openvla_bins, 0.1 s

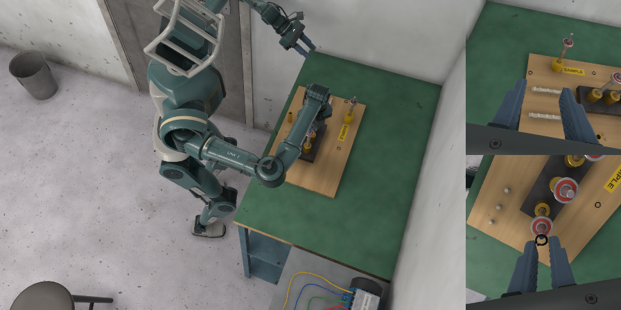R 287 -96 1627, 6 48 87, 93 -36 13, 14. L 298 -402 1739, 75 59 29, -46 79 -40, 39. Base. Camera 1601, -6 -49 -87

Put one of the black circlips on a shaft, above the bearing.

128 129 130 128 128 128 30 128 128 128 128 128 128 91 128 128 128
